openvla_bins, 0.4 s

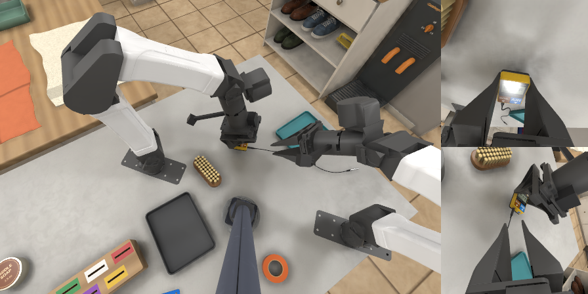R 144 6 553, -68 -2 73, -28 -92 -29, 22. L 35 -19 663, 29 59 76, 28 -81 52, 39. Camera 624, 0 -44 -90

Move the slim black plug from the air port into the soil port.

129 137 124 122 123 125 73 122 131 147 152 127 163 99
